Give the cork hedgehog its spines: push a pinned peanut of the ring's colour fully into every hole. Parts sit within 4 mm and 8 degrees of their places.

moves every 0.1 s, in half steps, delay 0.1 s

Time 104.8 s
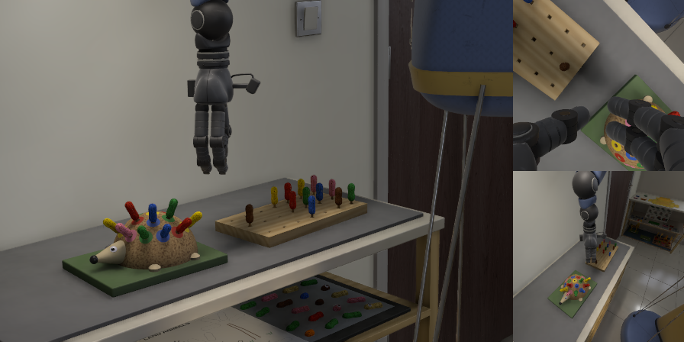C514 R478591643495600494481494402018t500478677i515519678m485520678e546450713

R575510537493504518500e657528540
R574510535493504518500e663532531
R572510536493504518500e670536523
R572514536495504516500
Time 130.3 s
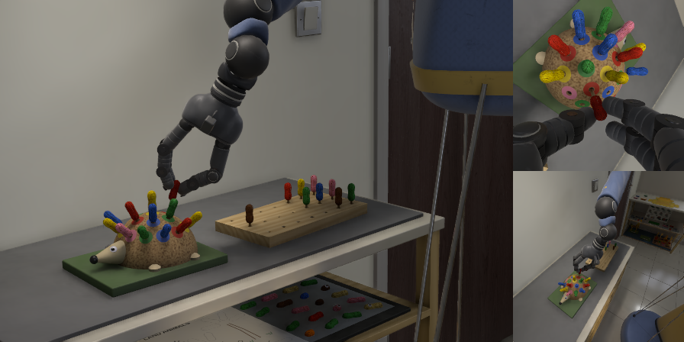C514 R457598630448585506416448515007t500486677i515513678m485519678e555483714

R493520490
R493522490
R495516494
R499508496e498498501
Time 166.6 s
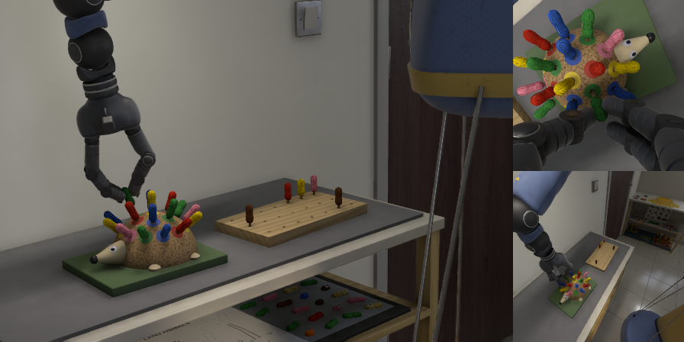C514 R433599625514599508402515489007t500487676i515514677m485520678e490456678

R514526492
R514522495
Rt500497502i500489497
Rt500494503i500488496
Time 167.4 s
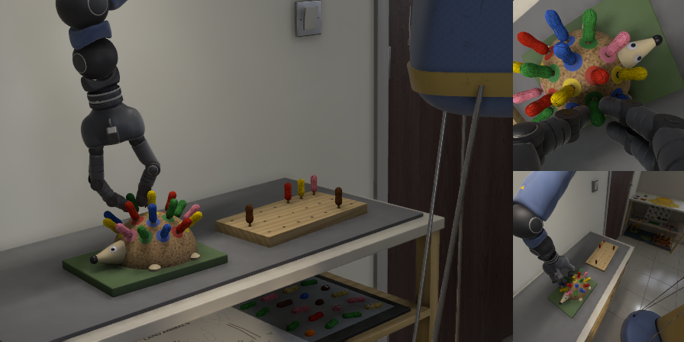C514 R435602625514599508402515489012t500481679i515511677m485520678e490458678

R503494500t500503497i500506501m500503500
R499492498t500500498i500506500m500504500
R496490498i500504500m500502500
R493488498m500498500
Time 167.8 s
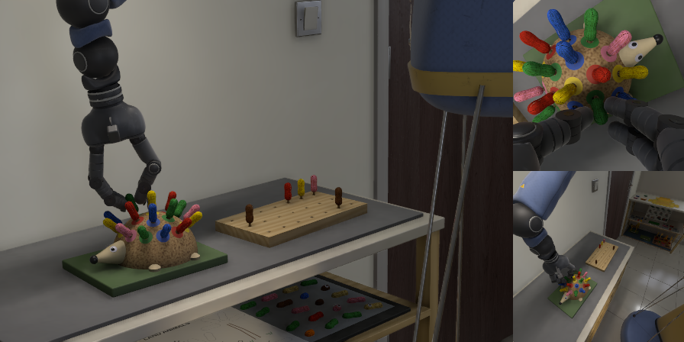C514 R434602625514599509402515489015t500482676i515517677m485523678e490458678

Rt500497500m500496500
R498494497i500501500
hold
Rt500499500
Rt500508500i500490498
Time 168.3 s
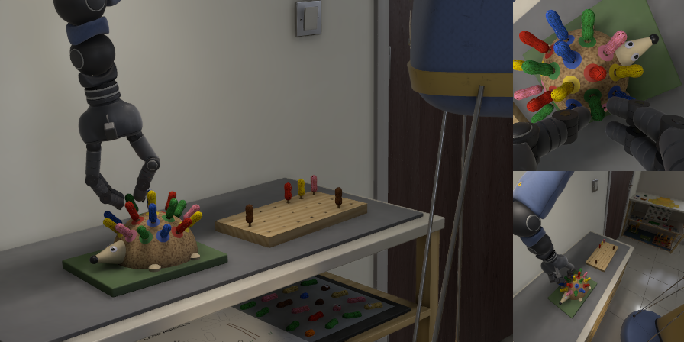C514 R434601625514599509402515489017t500479676i515518677m485519678e489457677

Rt500509500
Ri500490498
Rt500510499i500490498
Rt500513498
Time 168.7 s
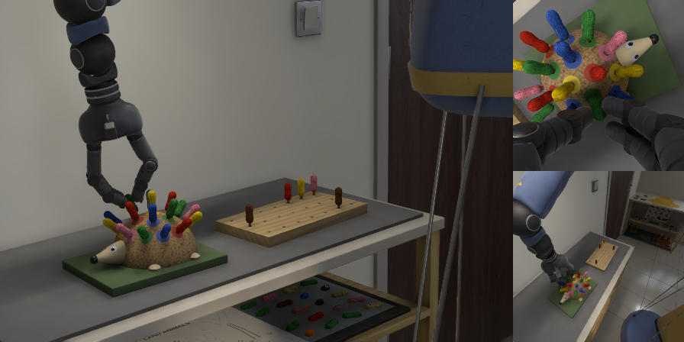C514 R434601625514599509402515489009t500484678i515513677m485519678e489457677

Rt500514497i500489497
Rt500516494i500487495
Rt500517491i500486493
Rt500515492i500486494
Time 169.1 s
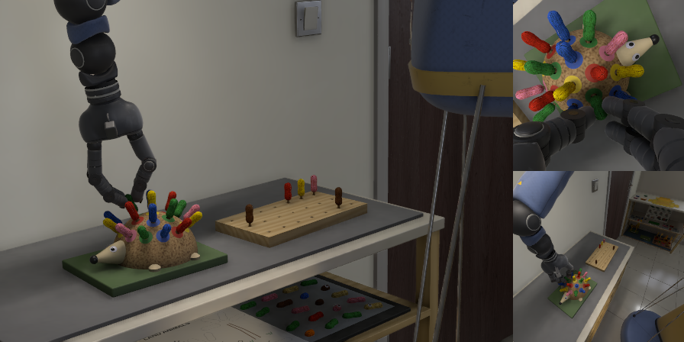C514 R434600625514599508402515489007t500487678i515513678m485519678e489457677

hold
hold
hold
R500498500
R501498502
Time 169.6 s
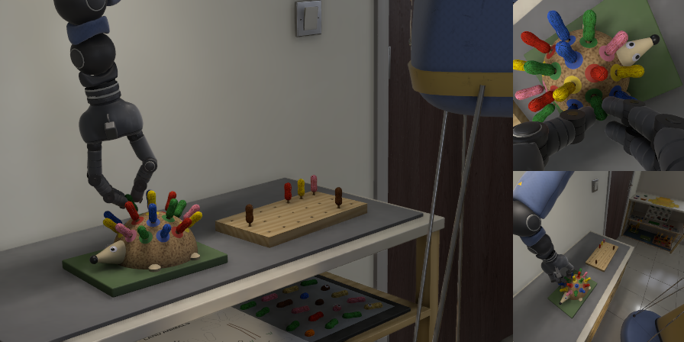C514 R434601625514599508402515489007t500487678i515513678m485519678e490457678

R503502500
R503506498
R505508496
R505510496
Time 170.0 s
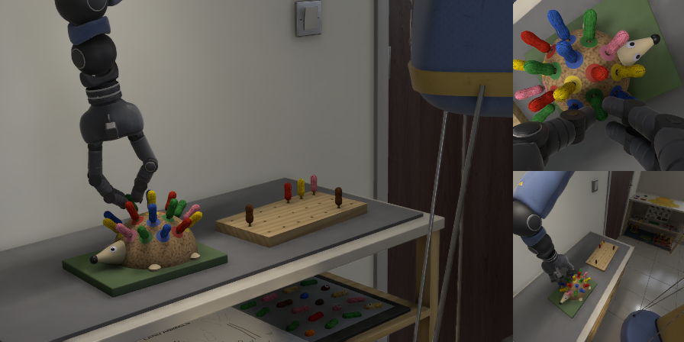C514 R434601625514599508402515489006t500487677i515514678m485519678e490458678

R505510496
hold
hold
R502502499
R502498499
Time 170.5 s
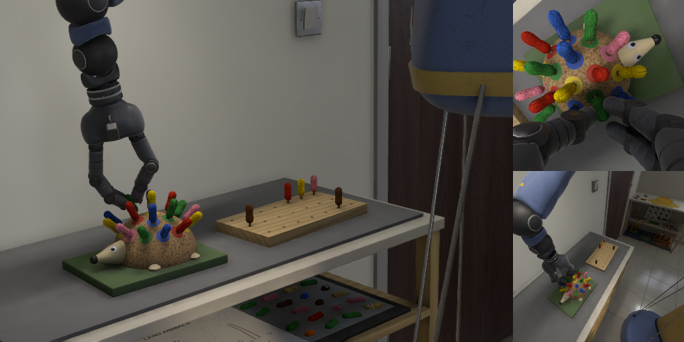C514 R434601625514599508402515489006t500488676i515514678m485519678e490458678

R503502498
R505506496
R506508495
R508512497
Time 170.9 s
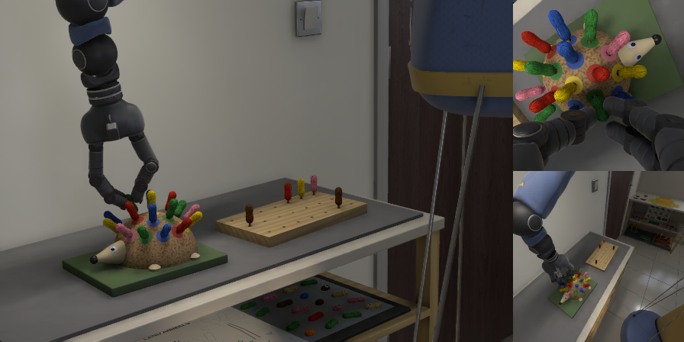C514 R435601625514599508402515489006t500488676i515515678m485519678e490458678

R508512497
hold
Rt500498501
Rt500497502
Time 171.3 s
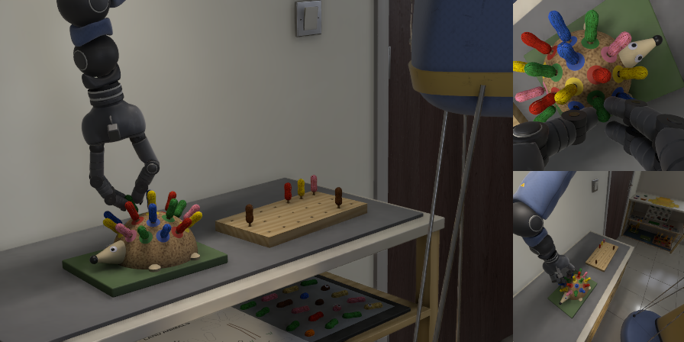C514 R435602625514599508402515489006t500489676i515515678m485519678e490458678

Ri500488496
R503502498t500503499i500498500
R504498499i500505501m500501500
R503494500t500503497i500506501m500503500
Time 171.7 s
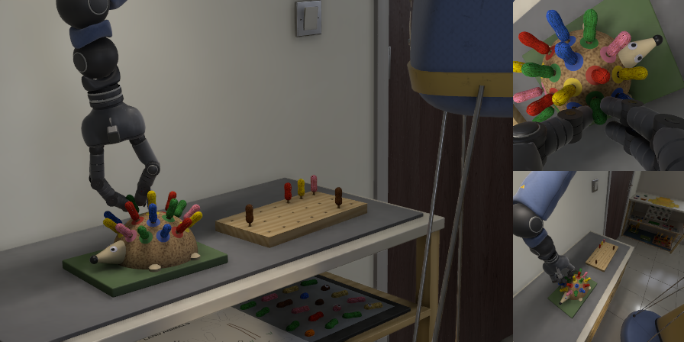C514 R435602625514599508402515489009t500484678i515512677m485519678e490459678

R500490500t500501498i500506500m500504500
R491474502t500498499i500505500m500504500e497482500
R489460508m500501500
R510456530501502502500t500498500i500501500m500497500
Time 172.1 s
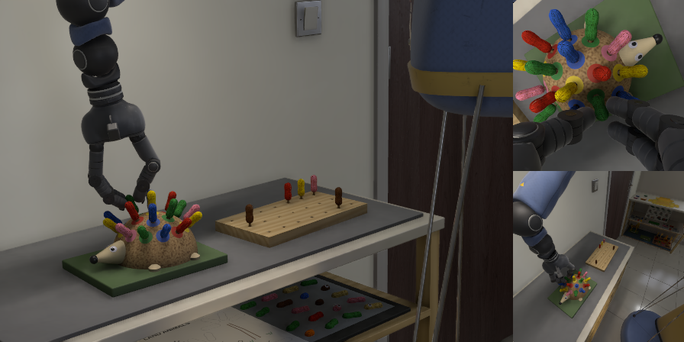C514 R433598626514599508402515489015t500484676i515520678m485523678e490455678

R542468553502504503500t500496500
R567480570505504506500t500496500e571484562
R578490571505506506500e577486563
R584498569506508508500t500498500
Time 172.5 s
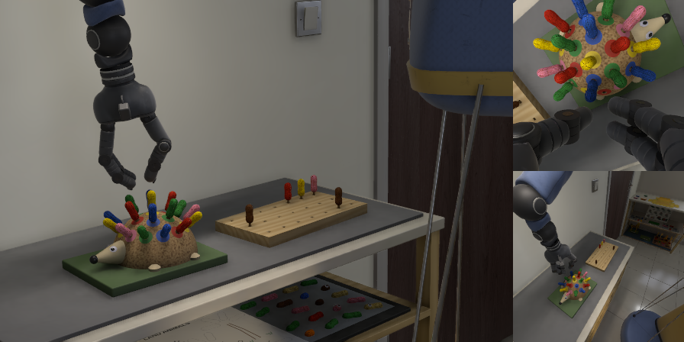C514 R443594638511599510401512492017t500480676i515520678m485520678e504451691

R582500566507508510500
R583506565507508510500
R585504567507510510500e595504554
R585506567507510510500e597502550
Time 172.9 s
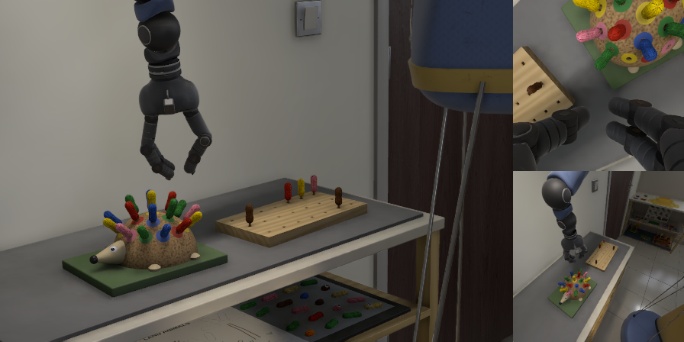C514 R462595655504599515400504499018t500479676i515520678m485519678e524451704

R585506564510510510500e600508547
R583506565508512511500e606514545
R585510564508512511500e611518542
R585510564508510511500e616518538
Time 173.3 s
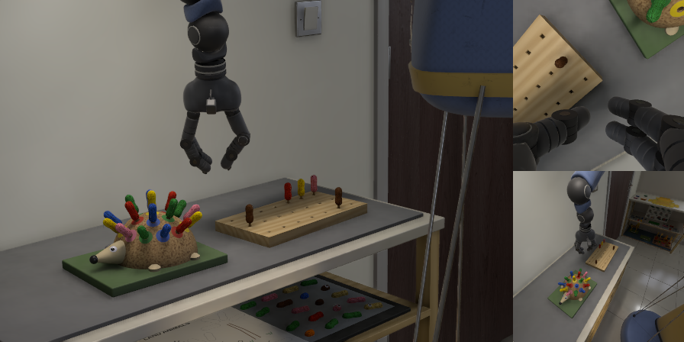C514 R479597669497598520400495508018t500479676i515520678m485519678e546453713

R588510564510510510500e624520532
R585510564508510511500e624518529
R585514564508510511500e633518521
R585512564508510511500
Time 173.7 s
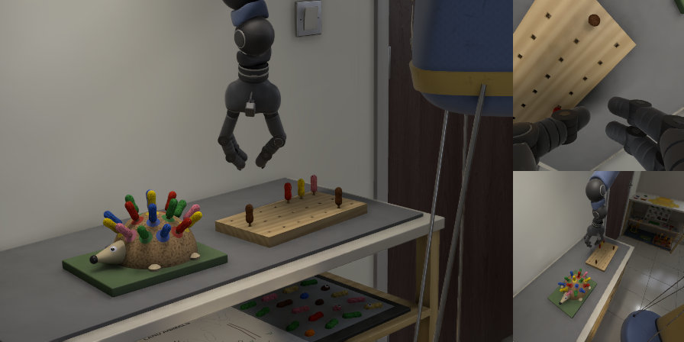C514 R494599682492596525402488513018t500479676i515520678m485519678e572456720

R585514561508510511500
R582514559507508510500
R578516557506508508500
R572518553505506506500e634530485
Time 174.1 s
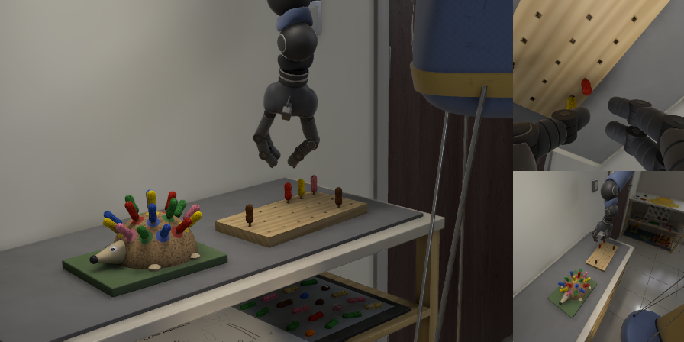C514 R511603695487594531404480519018t500479676i515520678m485519678e601462721

R566518548505504506500e620524480
R556522541504504505500e592514483
R540524530e558508487
R520514513e528504494
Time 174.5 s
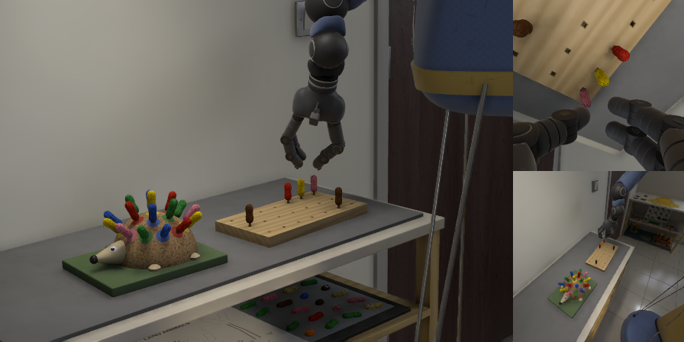C514 R524608706484593534405476522018t500479676i515520678m485519678e619465718

R507504502
hold
hold
R500510497503500500500
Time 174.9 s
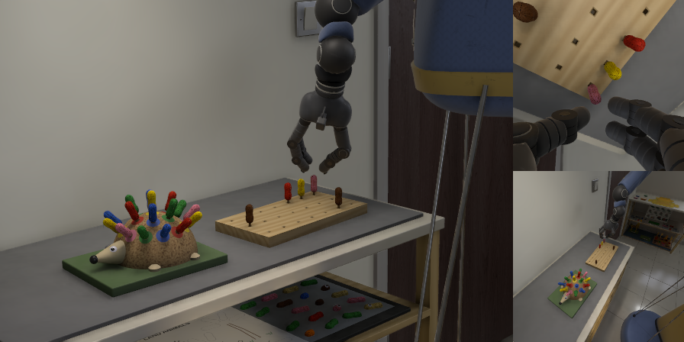C514 R525609707484593534405476522018t500479676i515520678m485519678e621465718

R500524500
R500534500503500500500
R499532498
R500520497e494510499
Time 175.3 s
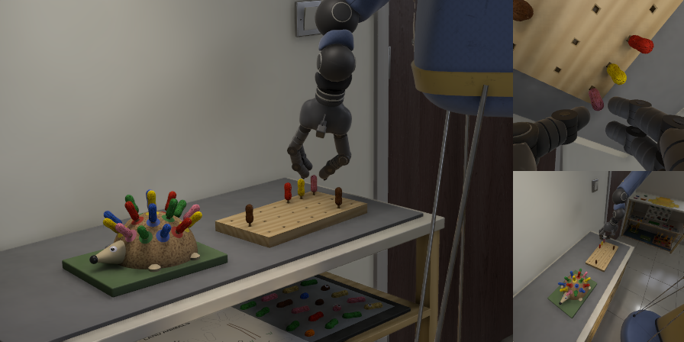C514 R525615708484592535405476522018t500479676i515520678m485519678e615466719

hold
hold
hold
Rt500507500i500491499
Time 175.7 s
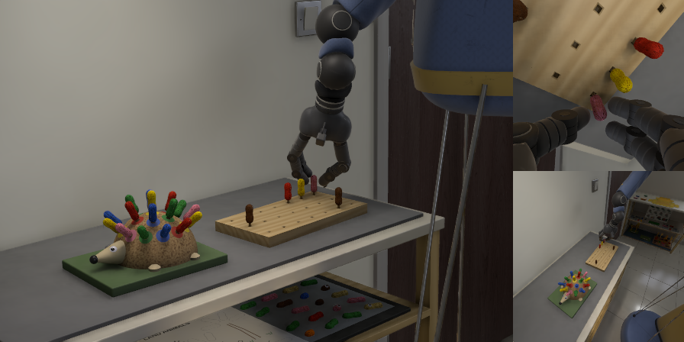C514 R525617708484592535405476522018t500479676i515520678m485519678e616467719

Ri500490498
Ri500489498
Rt500503500i500489497
Rt500505499i500488496
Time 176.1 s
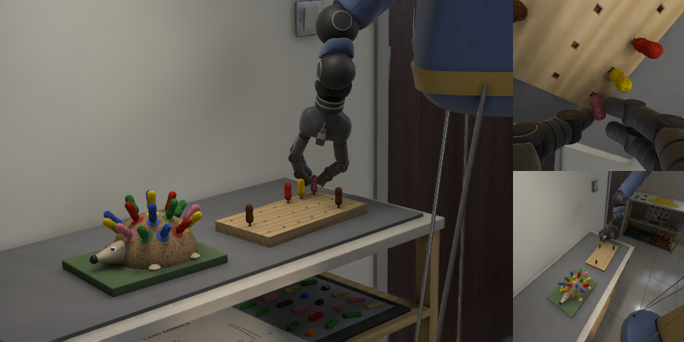C514 R525617708484592535405476521010t500484677i515513677m485519678e616467719

Rt500507499i500487495
Rt500510498i500486494
Rt500512496i500486493
Rt500514495
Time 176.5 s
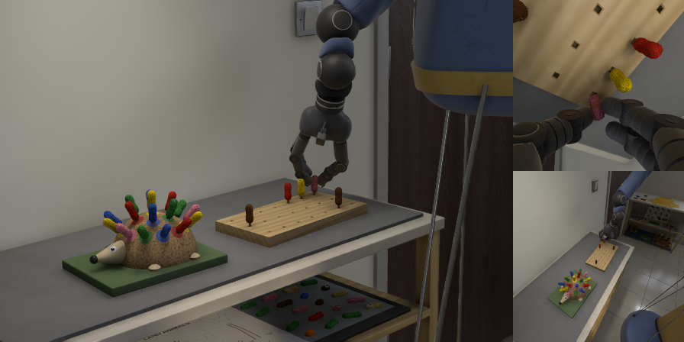C514 R525617708484592535405476521009t500484678i515511677m485519678e616467718

Rt500515493
hold
hold
R500472497
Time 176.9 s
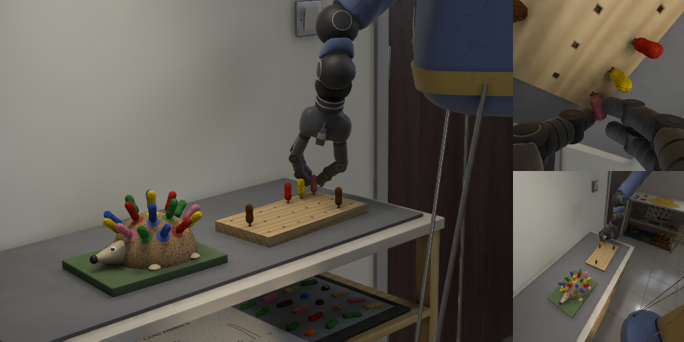C514 R525617708484592535405476521007t500487677i515513677m485519678e616467719

R499446496
R491420492498500497500
R478410481494498492500
R449418468492498489500
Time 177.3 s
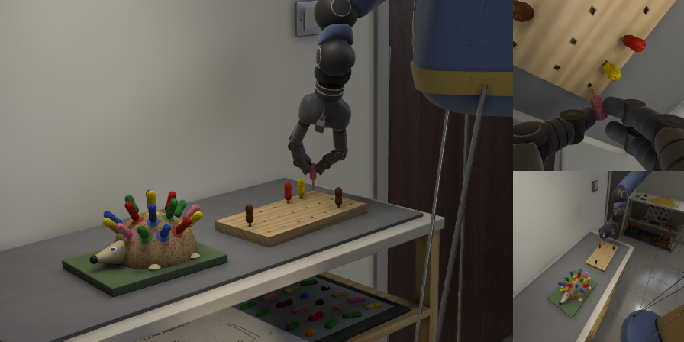C514 R524605707485593534405477521007t500487677i515513677m485519678e620465718

R425438453490498487500
R408458444490496483500e362498519
R403474440488496481500e346494515
R401486437486496481500
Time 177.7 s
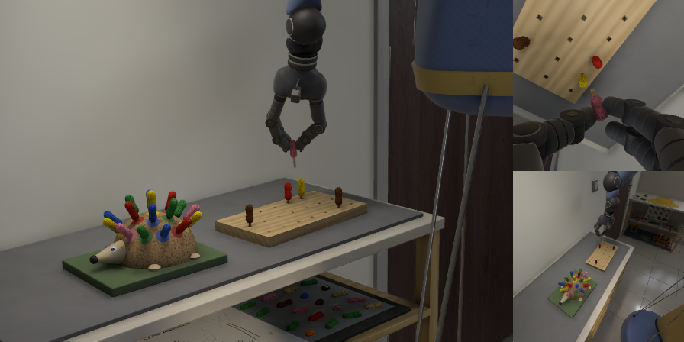C514 R509594697493596526403487520007t500487677i515513677m485519678e595464721

R402492436484496479500
R402496436484496479500
R402500436483496480500
R402504436482494479500e353504470
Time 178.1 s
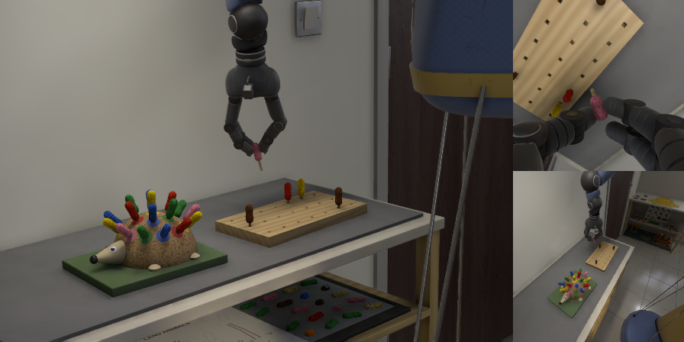C514 R488593684506599515402503518007t500487677i515513677m485519678e563465718

R405504439482494479500e354504462
R403506437483494480500
R403508437484496482500
R405510436484496482500
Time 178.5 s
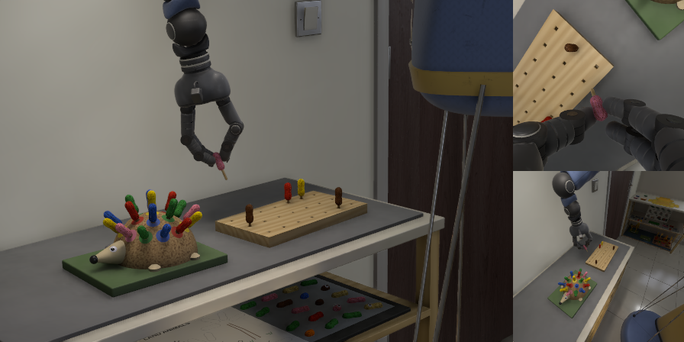C514 R468595670521598503403520512007t500487677i515513677m485519678e534466708

R405510436484496482500e366520431
R409510438485494484500e367500422
R412510439486494485500e371496414
R413510440488496487500
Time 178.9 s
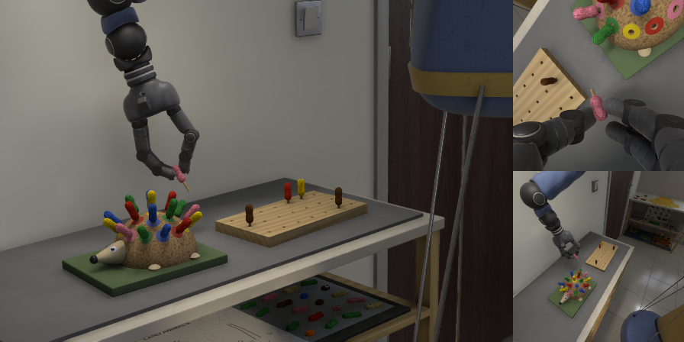C514 R449598657534594493406534505007t500487677i515513677m485519678e507467692

R411512437488498487500
R416516438492498489500e386518391
R425516439493496490500e389494381
R440512450496498495500e412484399
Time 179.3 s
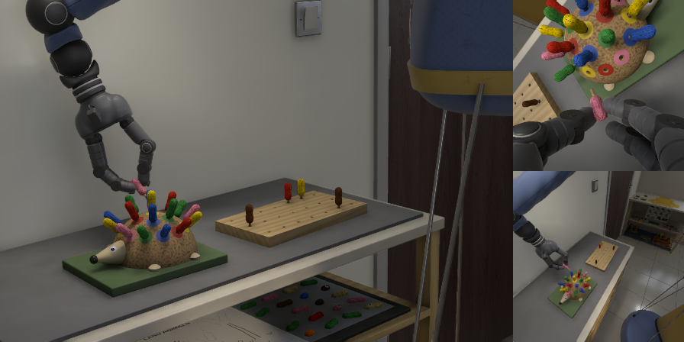C514 R429602643544588486411545499007t500487677i515513677m485519678e484469670

R457510460499500498500e439488421
R480506477500500500500e464498452
hold
hold
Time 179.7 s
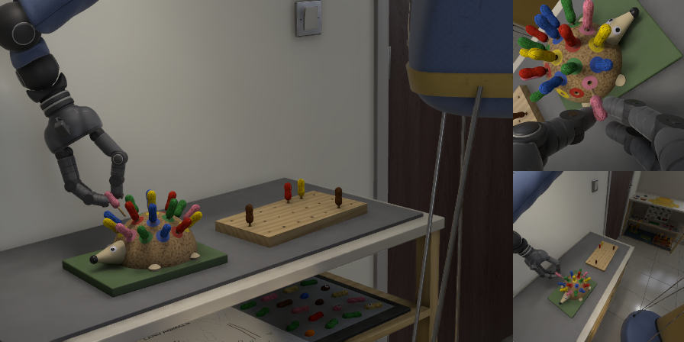C514 R423604637546588485411546499007t500487677i515513677m485519678e476467660

hold
R508502494497502502500
R514506489492504503500
R517508490
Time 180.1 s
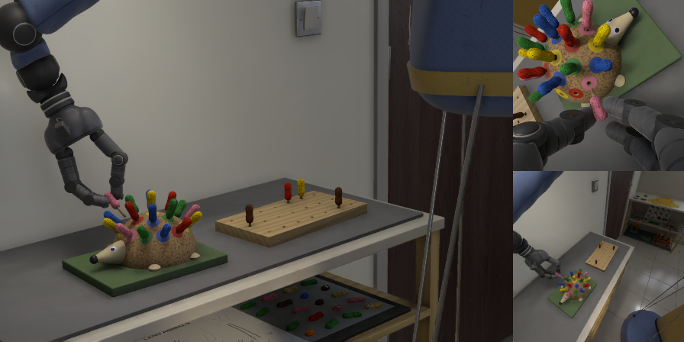C514 R424605637544588482411545498007t500487677i515513677m485519678e478468663

R516510491
R513510488
R515512486
R518512487
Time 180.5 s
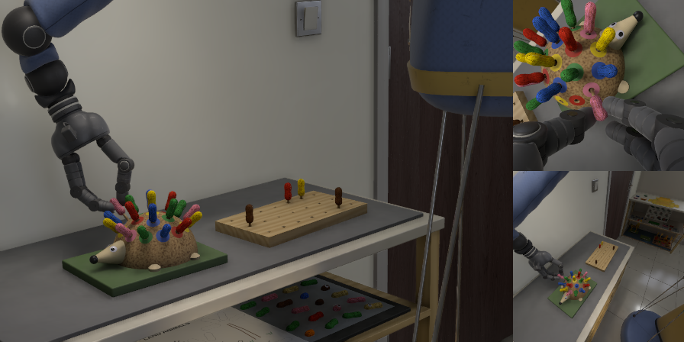C514 R426607635544588481411545499007t500487677i515514677m485519678e479470665

R519514486
hold
R508502494
Rt500498500i500488496
